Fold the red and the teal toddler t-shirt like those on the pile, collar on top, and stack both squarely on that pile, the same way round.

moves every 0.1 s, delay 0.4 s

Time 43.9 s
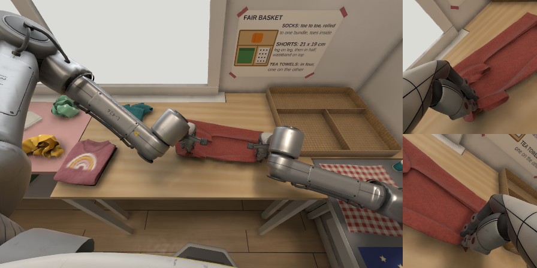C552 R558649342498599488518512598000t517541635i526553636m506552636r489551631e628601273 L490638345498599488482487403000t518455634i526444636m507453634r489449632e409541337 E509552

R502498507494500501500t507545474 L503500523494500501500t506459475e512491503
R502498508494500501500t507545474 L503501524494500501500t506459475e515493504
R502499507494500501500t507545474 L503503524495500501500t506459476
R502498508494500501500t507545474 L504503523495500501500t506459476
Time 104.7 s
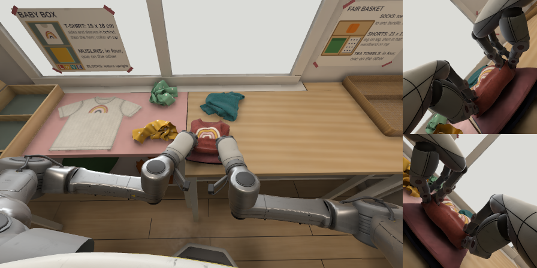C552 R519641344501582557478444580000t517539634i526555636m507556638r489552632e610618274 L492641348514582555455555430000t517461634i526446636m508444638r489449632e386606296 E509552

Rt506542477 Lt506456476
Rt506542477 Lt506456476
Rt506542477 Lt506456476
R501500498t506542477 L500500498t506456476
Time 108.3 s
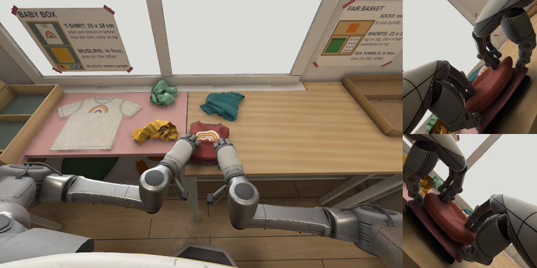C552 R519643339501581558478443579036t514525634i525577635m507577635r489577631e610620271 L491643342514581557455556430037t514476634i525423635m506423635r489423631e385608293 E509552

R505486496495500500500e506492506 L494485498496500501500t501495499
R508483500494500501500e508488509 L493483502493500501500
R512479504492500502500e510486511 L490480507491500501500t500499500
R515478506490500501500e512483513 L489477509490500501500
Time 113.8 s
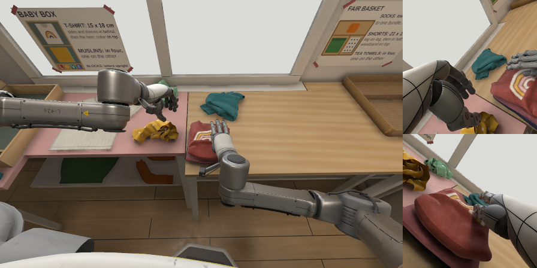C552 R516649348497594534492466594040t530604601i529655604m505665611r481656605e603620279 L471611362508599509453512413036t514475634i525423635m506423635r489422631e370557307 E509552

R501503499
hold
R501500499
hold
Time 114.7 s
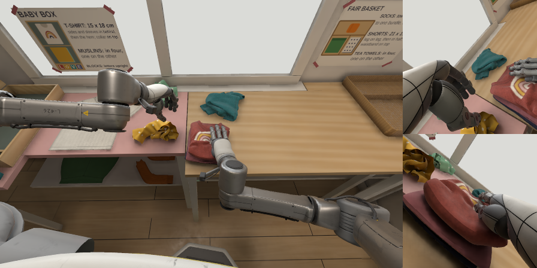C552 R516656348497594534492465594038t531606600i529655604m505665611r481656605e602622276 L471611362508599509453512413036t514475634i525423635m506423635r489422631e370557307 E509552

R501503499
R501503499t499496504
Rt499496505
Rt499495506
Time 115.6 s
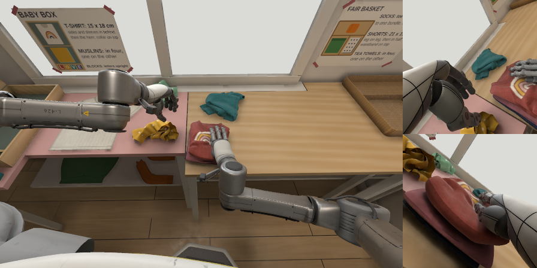C552 R516657348496594535492465593038t531606598i529655604m505665611r481656605e603622276 L471611362508599509453512413036t514475634i525423635m506423635r489422631e370557307 E509552

R497475500
R496470500e497492515
R492474500t501503497
R487482500t501504495
R479487502
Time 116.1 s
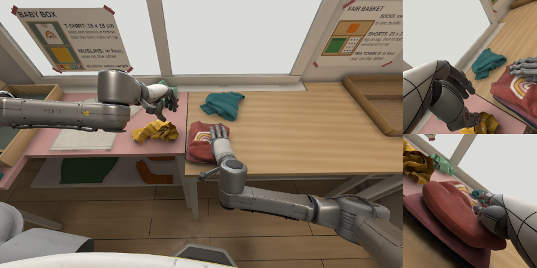C552 R515654348496594535492465593042t530602604i529655604m505665611r481656605e602621277 L471611362508599509453512413036t514475634i525423635m506423635r489422631e370557307 E509552

R474491503
R477494502t500501500e477500513
R483497501e484498510
R491498500
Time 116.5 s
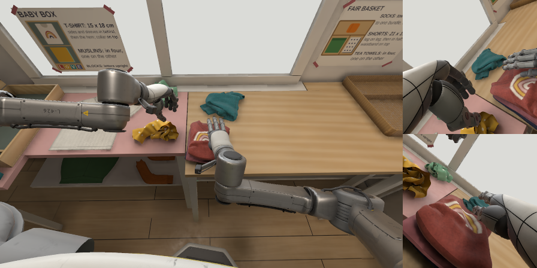C552 R512643349497594534492466594041t530603603i529655604m505665611r481656605e599619282 L471611362508599509453512413036t514475634i525423635m506423635r489422631e370557307 E509552

R498499499
hold
hold
hold
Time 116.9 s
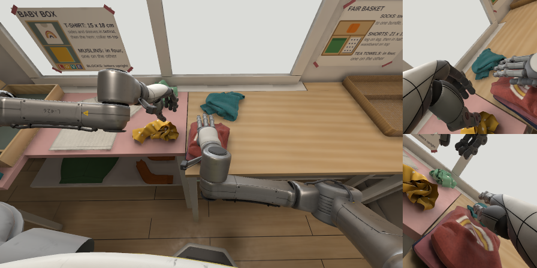C552 R502641350497594534492466594040t530604601i529655604m505665611r481656605e590620287 L471611362508599509453512413036t514475634i525423635m506423635r489422631e371557307 E509552

hold
R500504499
R500509499
R499513499
R499517499
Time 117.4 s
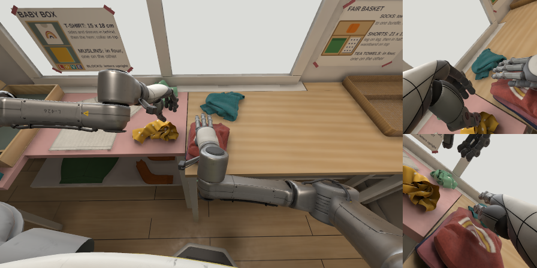C552 R501641350497594534492466594039t530604601i529655604m505665611r481656605e589620288 L471611362508599509453512413036t514475634i525423635m506423635r489422631e370557307 E509552

R500517499
R501515499
R501514499e501501498
R501514499
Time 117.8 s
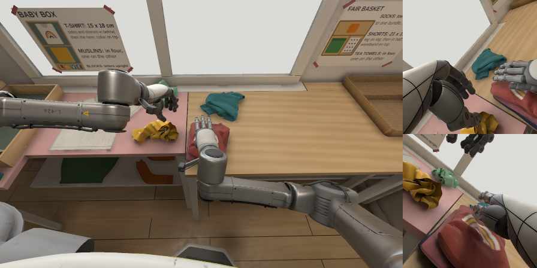C552 R501645350497594534492466594039t530604601i529655604m505665611r481656605e589621286 L471611362508599509453512413036t514475634i525423635m506423635r489422631e370557307 E509552

R501512499 L501499499
R501510499
R501506499
R500504499
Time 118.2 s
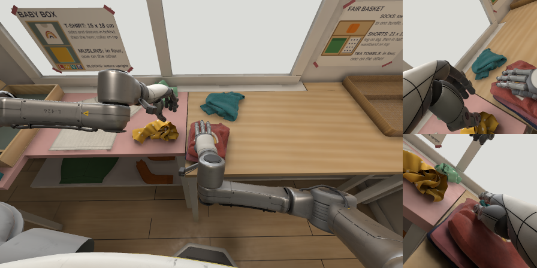C552 R500652350497594534492466594039t530604601i529655604m505665611r481656605e588623284 L471611362508599509453512413036t514475634i525423635m506423635r489422631e370557307 E509552

Rt499497503
R501501499t499496505
R502498499
R502492499t499495506
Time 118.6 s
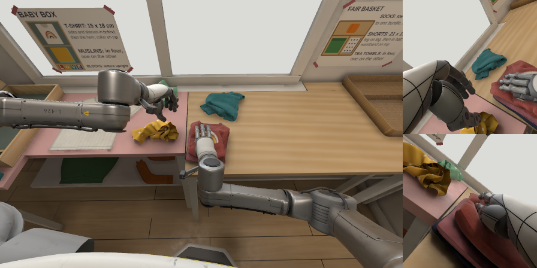C552 R500657350497594534492465594037t531607598i529655604m505665611r481656605e588624283 L471611362508599509453512413036t514475634i525423635m506423635r489422631e370557307 E509552

R503482499t499495506e502494508
R504473499e503491511
R505469499t500499501e503491511
R505470498t501502498
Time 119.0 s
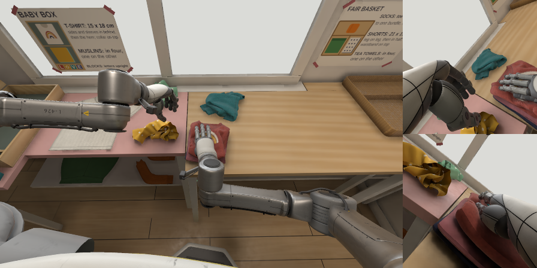C552 R500657350496594535492465593037t531607598i529655604m505665611r481656605e588624282 L471611362508599509453512413036t514475634i525423635m506423635r489422631e370557307 E509552

R507474499498498499500t501502497
R510479500497497499500
R515481501497497499500t500501499
R518481502497496499500e519484507
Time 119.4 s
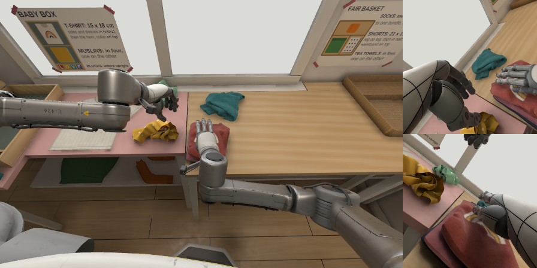C552 R502647350497594534492465594042t530602604i529655604m505665611r481656605e590621285 L471611362508599509453512413036t514475634i525423635m506423635r489422631e370557307 E509552

R522482504497496499500e523482506
R526483505497497500500e526482503
R529483506497497500500
R533483506497497499500
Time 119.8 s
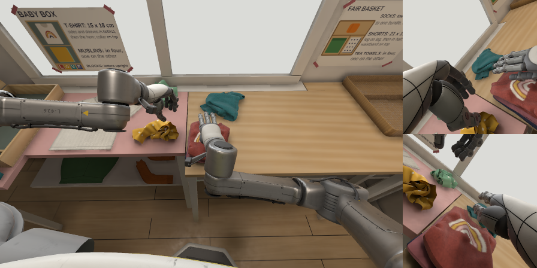C552 R506637350496595531489469594040t530604601i529655604m505665611r481656605e594617288 L471611362508599509453512413036t514475634i525423635m506423635r489422631e370557307 E509552

R537484507497496499500
R540486508496496500500
R543487510496497500500e538471490
R546487511497497500500e538468488
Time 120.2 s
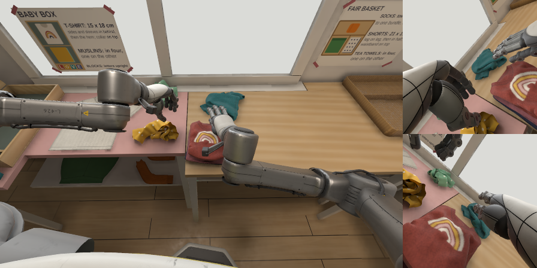C552 R516630353496596526483473595039t530605601i529655604m505665611r481656605e605609290 L471611362508599509453512413036t514475634i525423635m506423635r489422631e370557307 E509552

R549488511497497499500e537468484
R551490511497497499500e535468481
R551492511497497500500e531468480
R548494510498497500500e526471481
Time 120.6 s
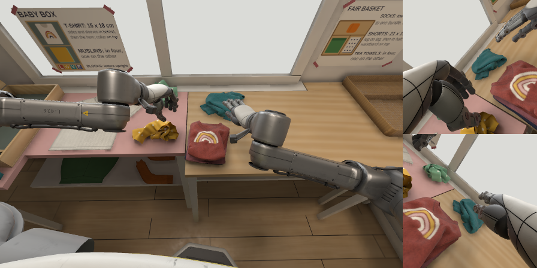C552 R533624357495598520477479595039t530605601i529655604m505665611r481656605e621599286 L471611362508599509453512413036t514475634i525423635m506423635r489422631e370557307 E509552

R538495508498498500500
R526496505
R514497503
R504499500500500500500
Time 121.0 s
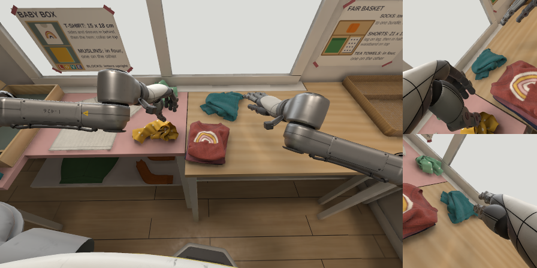C552 R555620362496599515472484595039t530605601i529655604m505665611r481656605e636584278 L471611362508599509453512413036t514475634i525423635m506423635r489422631e370557307 E509552

hold
hold
R500499499
hold
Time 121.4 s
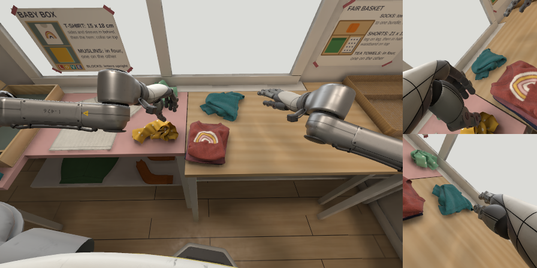C552 R567619365495599513470486594039t530605601i529655604m505665611r481656605e642577273 L471611362508599509453512413036t514475634i525423635m506423635r489422631e370557307 E509552

Rt499498503i500498503
Rt495478520i499489512m500493507r501498503
Rt487442534i498477521m501477517r503488512
Rt482407530i497469523m501462522r506472521
Rt484409513i497471518m501462517r506467520
Ri498479510m501475508
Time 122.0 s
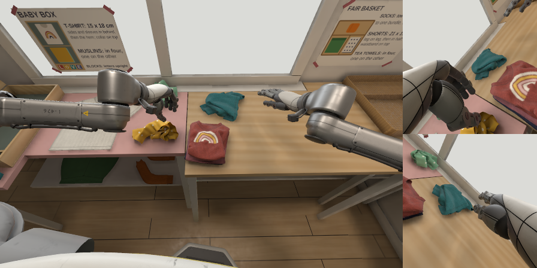C552 R567619365495599513470486594040t530604602i529654605m505665611r481656605e642577273 L471611362508599509453512413036t514475634i525423635m506423635r489422631e370557307 E509552

Rt496471495m501484502r502483506
hold
hold
B502498501
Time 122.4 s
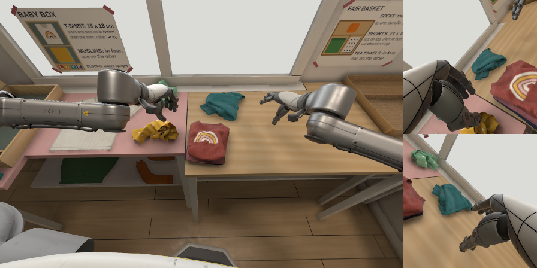C552 R567619365495599513470486594091t513518638i526623630m506628633r487630625e642577273 L471611362508599509453512413036t514475634i525423635m506423635r489422631e370557307 E509552

B509491505
B518481510
B527471515
B535464519
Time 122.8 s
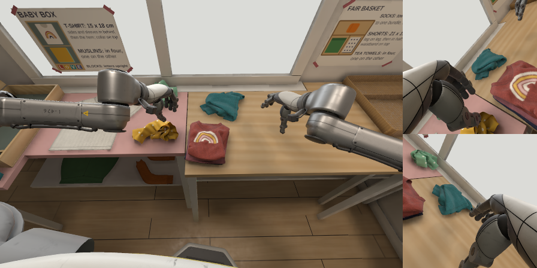C552 R567619365495599513470486594104t509490633i525612635m507613635r488614631e642577273 L471611362508599509453512413036t514475634i525423635m506423635r489422631e370557307 E509552

R504501501500500500500 B540459522
B542456523
B542457523
L499498497500500500500 B539461522
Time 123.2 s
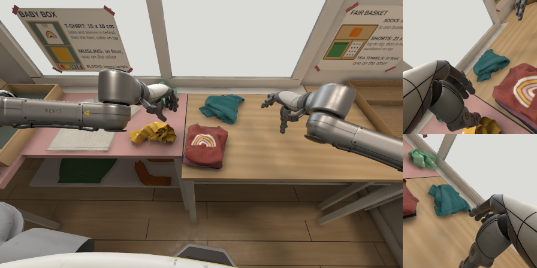C552 R568618366496599513470486594104t509490633i525612635m507613635r489614631e644577275 L472611363508599509453512413036t514475634i525423635m506423635r489422631e372557309 E509552

B533466519
B526472514
B518481509
hold
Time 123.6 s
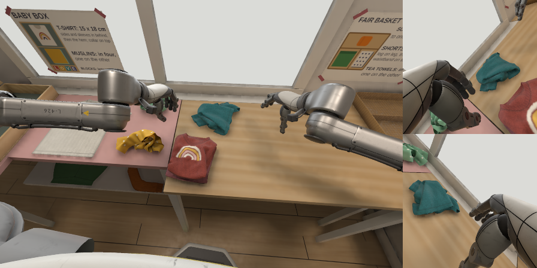C552 R567619365495599513470486594104t509490633i525612635m507613635r489614631e641577273 L471611362508599509453512413036t514475634i525423635m506423635r489422631e369557307 E509552

hold
hold
hold
hold
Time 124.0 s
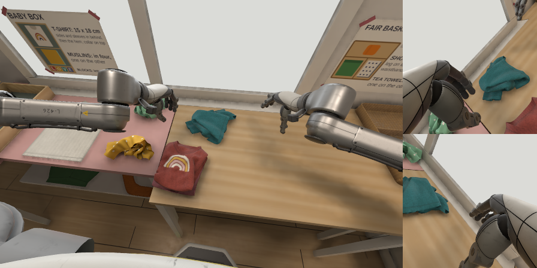C552 R566619365495599513470486594104t509490633i525612635m507613635r489614631e641577272 L470611361507599509453511413036t514475634i525423635m506423635r489422631e369557306 E509552

hold
R501500499
L499499498
hold
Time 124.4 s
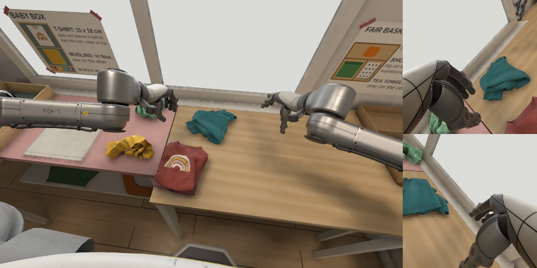C552 R567618365496599514470486594104t509490633i525612635m507613635r489614631e643577274 L471611362508599509453512413036t514475634i525423635m506423635r489422631e371557308 E509552

hold
R501500501501498501500t501504501i500496501m500499500r500498500
R501500502502495501500t501507501i500493501m500495500r500495500
R501500503503492502500t501509501i500490501m500492500r500492500
